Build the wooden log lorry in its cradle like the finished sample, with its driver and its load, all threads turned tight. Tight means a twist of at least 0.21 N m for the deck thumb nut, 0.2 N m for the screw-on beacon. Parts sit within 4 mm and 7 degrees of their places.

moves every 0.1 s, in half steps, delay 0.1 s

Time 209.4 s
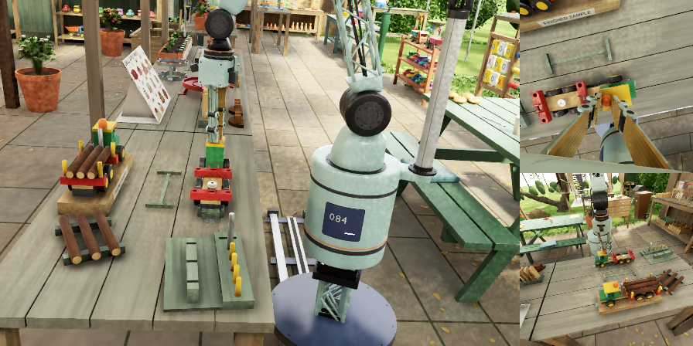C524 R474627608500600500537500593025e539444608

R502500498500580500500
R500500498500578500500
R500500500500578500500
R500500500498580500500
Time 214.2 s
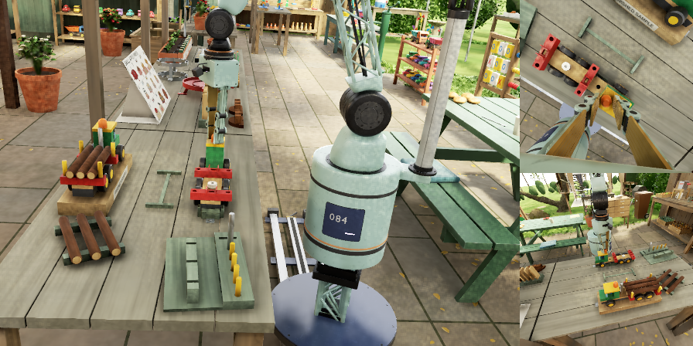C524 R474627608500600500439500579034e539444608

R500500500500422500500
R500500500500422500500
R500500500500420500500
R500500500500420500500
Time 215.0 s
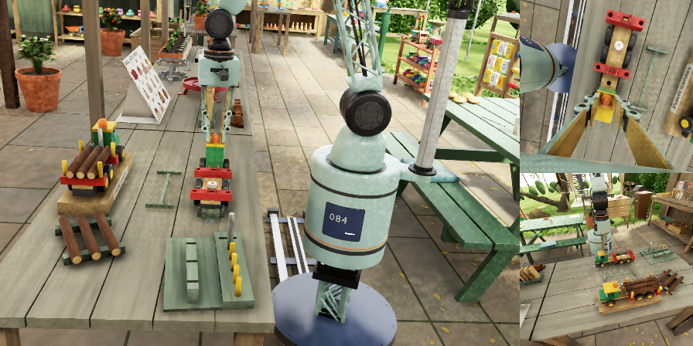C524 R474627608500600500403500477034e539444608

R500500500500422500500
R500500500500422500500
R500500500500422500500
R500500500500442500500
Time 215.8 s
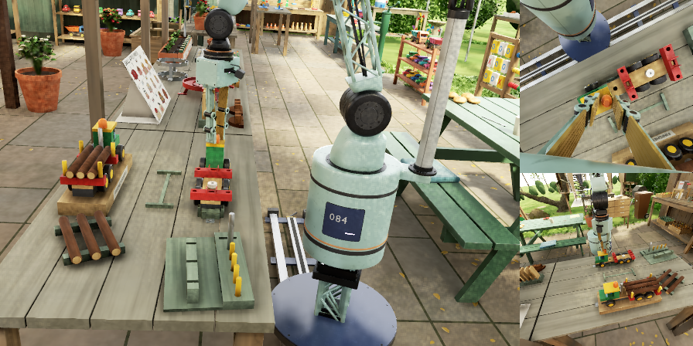C524 R474627608500600500449500414034e539444608

hold
hold
hold
R500500500500522500500
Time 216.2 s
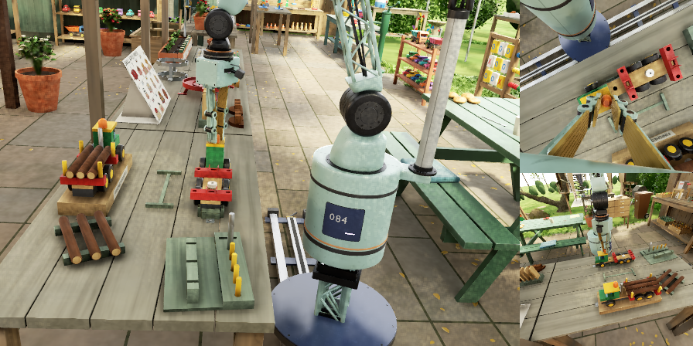C524 R474627608500600500449500414025e539444608

R500500500500554500500
R500500500500574500500
R500500500500580500500
R500500500500580500500
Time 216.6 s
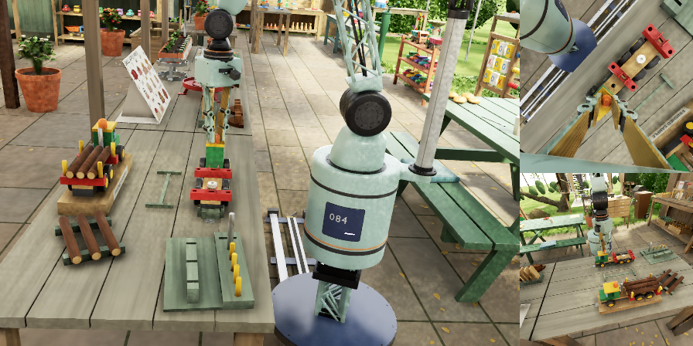C524 R474627608500600500418500443025e539444608

R500500500500578500500
R500500500500578500500
R500500500500580500500
R500500500500580500500
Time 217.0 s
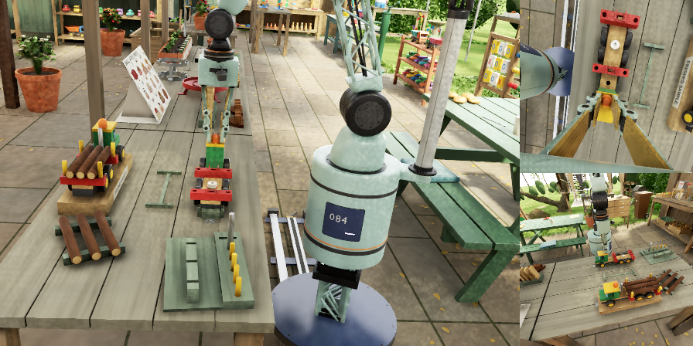C524 R474627608500600500400500500025e539444608

R500500500500580500500
R500500500500578500500
R498500500500578500500
R498500500500580500500
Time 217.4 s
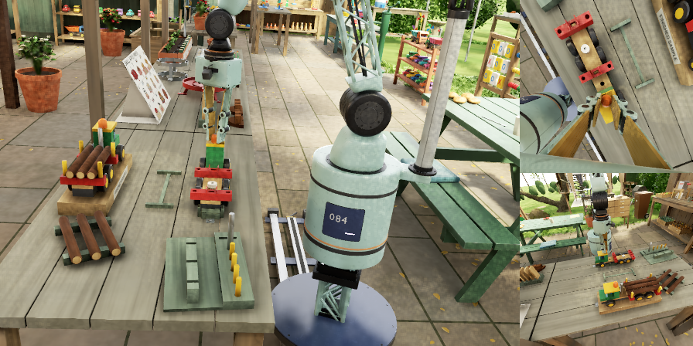C524 R474627608500600500418500557025e539444608

R498500500500580500500
R500500500500578500500
R500500500500578500500
R500500500500580500500
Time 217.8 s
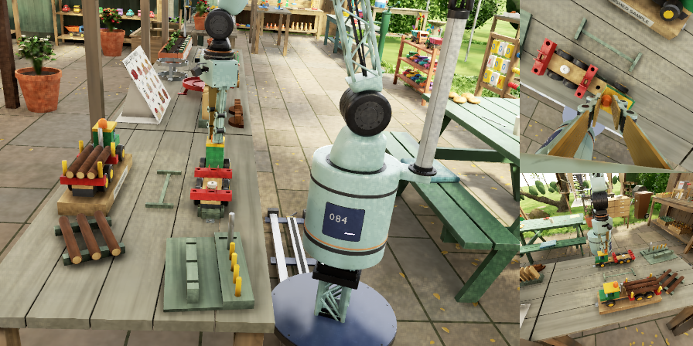C524 R474627608500600500465500594025e539444608

R498500500500580500500
R498500500500578500500
R500500500500578500500
R500500500500580500500
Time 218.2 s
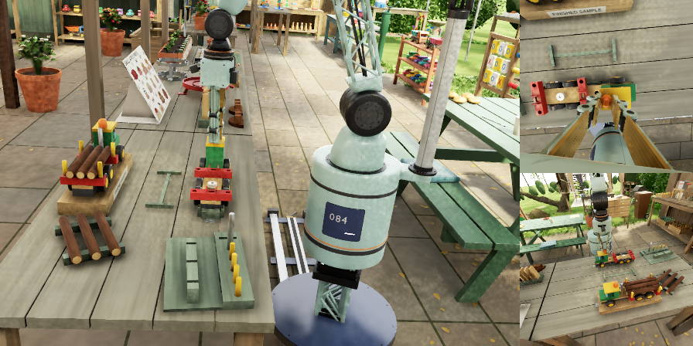C524 R474627608500600500532500595025e539444608

R500500500500580500500
R498500500500580500500
R500500500500580500500
R500500500500578500500
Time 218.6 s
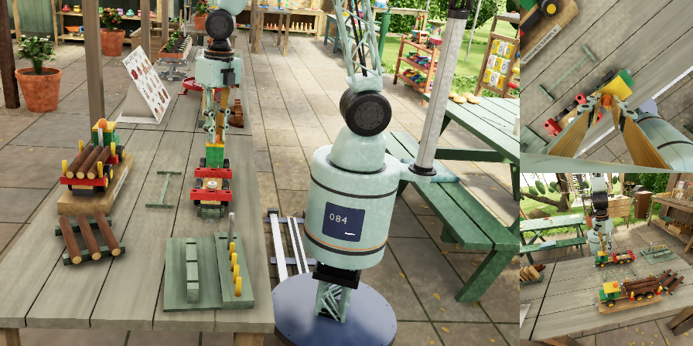C524 R474627608500600500576500565025e539444608

R500500502500578500500
R500500502500580500500
R500500500500580500500
R500500500500580500500
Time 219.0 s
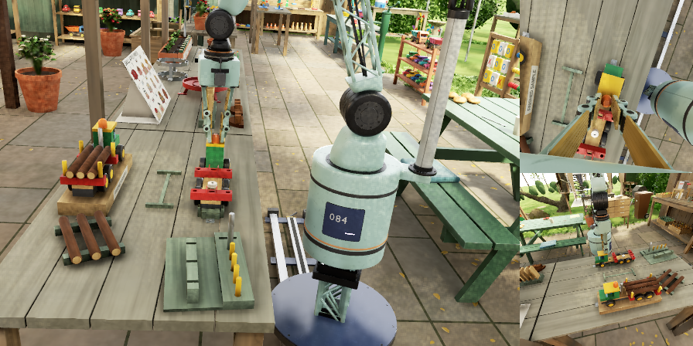C524 R474627608500600500600500510025e539444608

R500500500500578500500
R500500500500578500500
R500500500498580500500
R500500500498580500500
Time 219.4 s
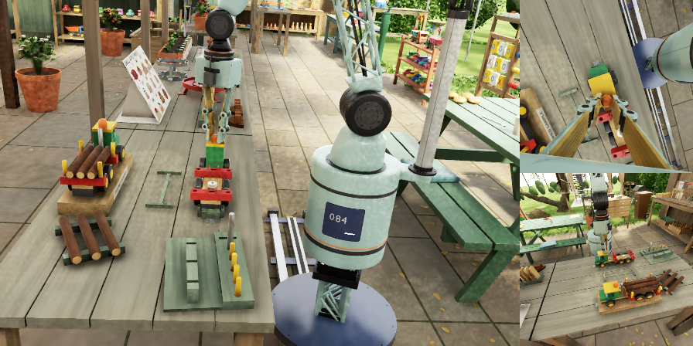C524 R474627608500600500587500451025e539444608

R500500500500578500500
R500500500500578498500
R500500500500580500500
R500500500500570500500
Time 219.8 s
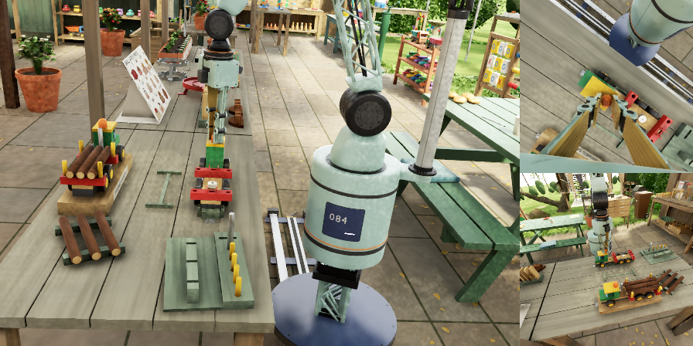C524 R474627608500600500544500410025e539444608

R500500500500538500500
R500500500500512500500
hold
hold
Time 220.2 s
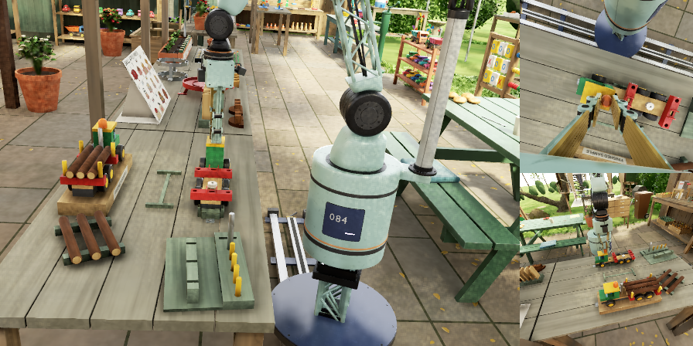C524 R474627608500600500520500402025e539444608

R500500500500498500510
R500500500500500500509
R500500500500500500500
hold
R500500500500490500500
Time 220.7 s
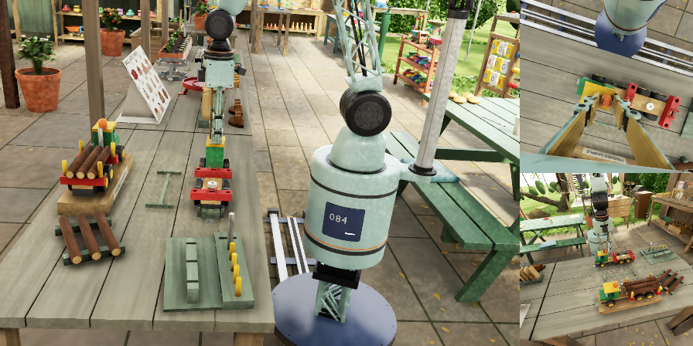C524 R474627608500600500520500402035e539444608

R500500500500460500500
R500500500500432500500
R500500500500422500500
R500500500500420500500
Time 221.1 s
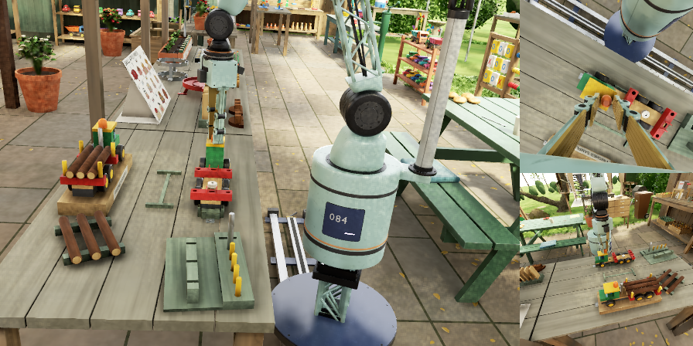C524 R474627608500600500547500412035e539444608

R500500500500420500500
R500500500500422500500
R500500500500422500500
R500500500500420500500
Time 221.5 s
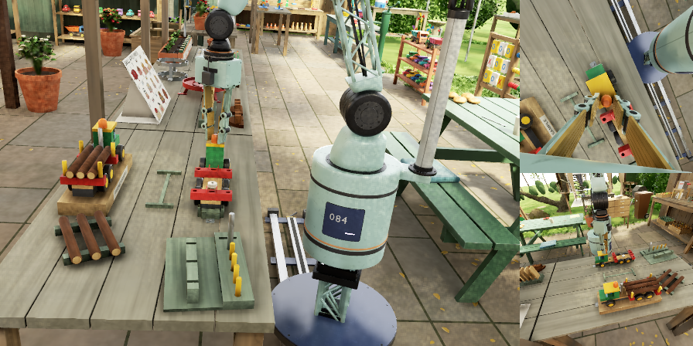C524 R474627608500600500589500454035e539444608

R500500500500420500500
R500500500500422500500
R500500500500422500500
R500500500500420500500
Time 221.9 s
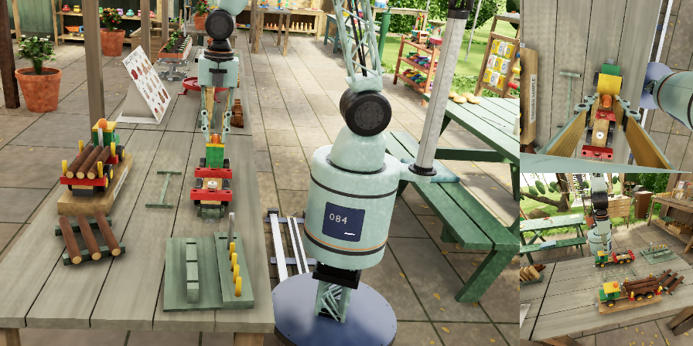C524 R474627608500600500599500513035e539444608

R500500500500420500500
R500500500500422500500
R500500500500422500500
R500500500500420500500
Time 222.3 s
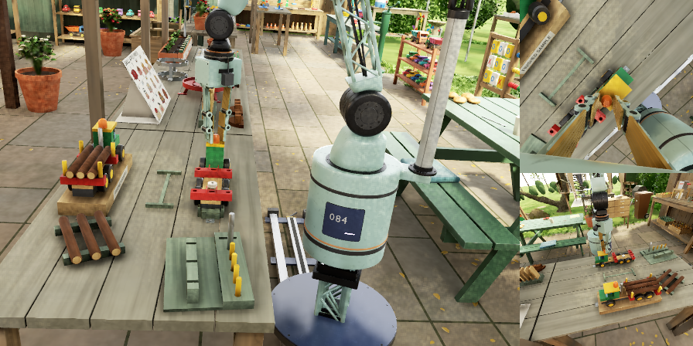C524 R474627608500600500574500567035e539444608

R500500500500420500500
R500500500500422500500
R500500500500422500500
R500500500502422500500
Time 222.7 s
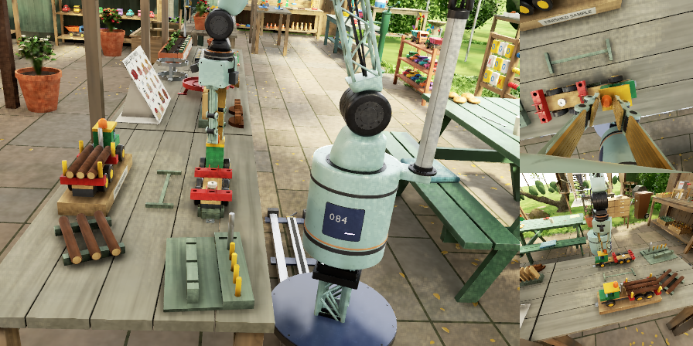C524 R474627608500600499522501598035e539444608

R500500500502420500500
R500500500500420500500
R500500502500422500500
R500500500500422500500
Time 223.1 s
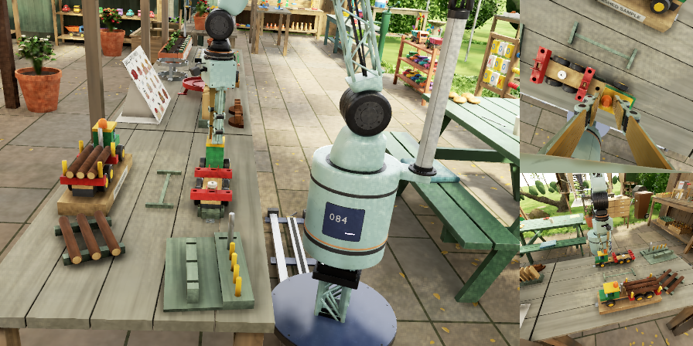C524 R474627608500600500462500593035e539444608

R500500500500420500500
R500500500500420500500
R500500500500422500500
R500500500500422500500
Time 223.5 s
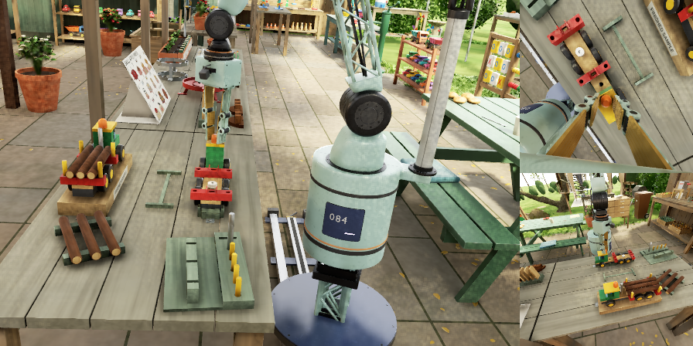C524 R474627608500600500416500554035e539444608

R500500500500422500500
R500500500500422500500
R500500500500420500500
R500500500500420500500
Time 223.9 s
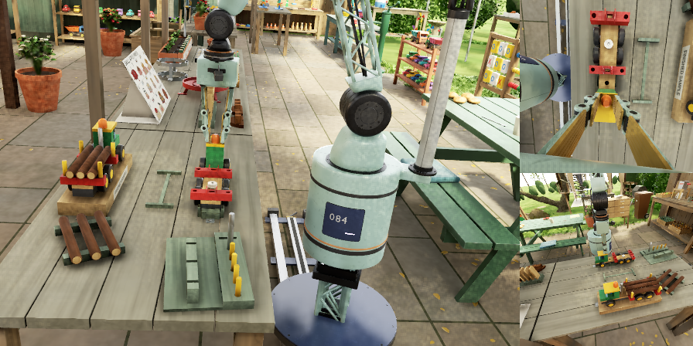C524 R474627608500600500400500497035e539444608

R500500500500422500500
R500500500500422500500
R500500500500420500500
R500500500500422500500
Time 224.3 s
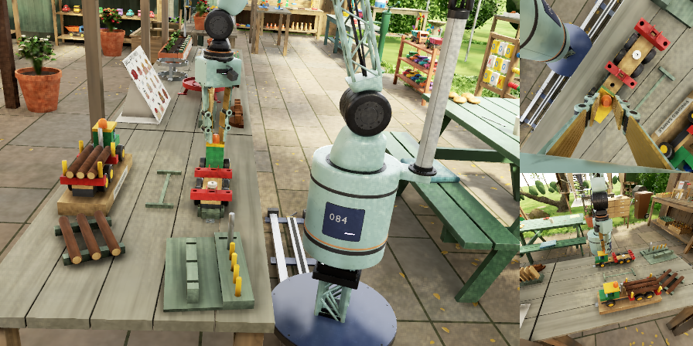C524 R474627608500600500420500441035e538444608

R500500500500448500500
hold
hold
R500500500500500500465
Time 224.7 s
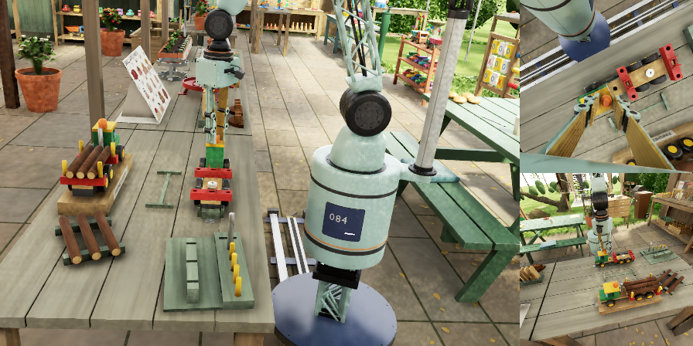C524 R474627608500600500448500414035e538444608

hold
hold
hold
R500500500500504500500
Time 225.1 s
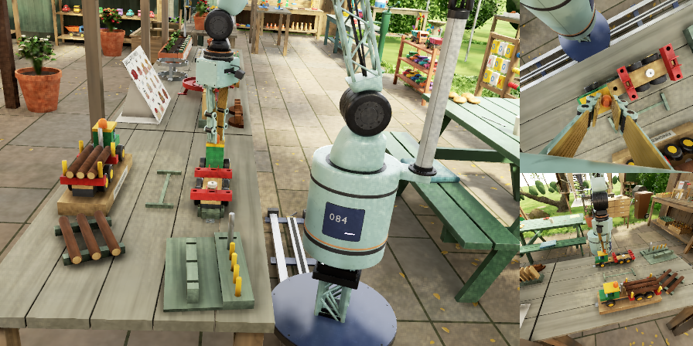C524 R474627608500600500448500414026e538444608

R500500500500528500500
R500500500500560500500
R500500500500578500500
R500500500500580500500
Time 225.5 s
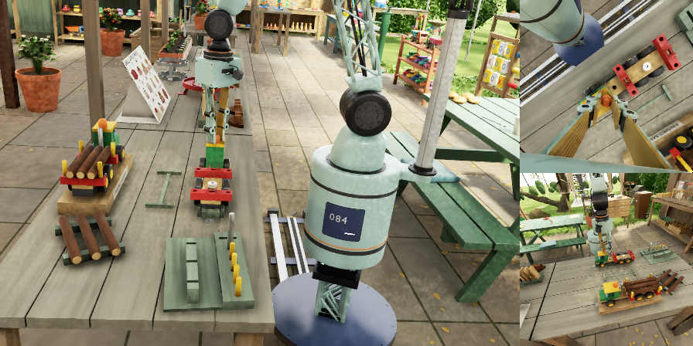C524 R474627608500600500430500428025e538444608

R500500500500580500500
R500500500500580500500
R500500500500580500500
R500500500500580500500
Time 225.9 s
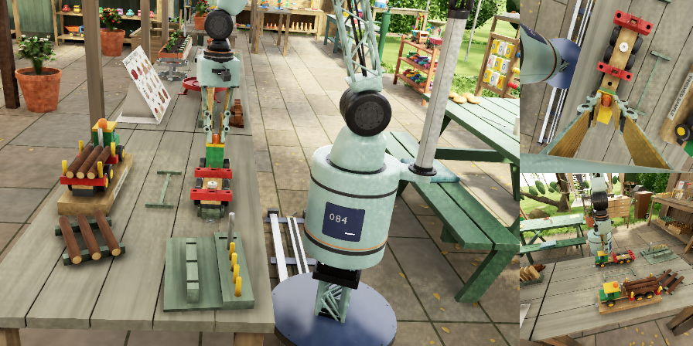C524 R474627608500600500402500482025e538444608

R500500500500580500500
R500500500500580500500
R500500500500580500500
R500500500500580500500
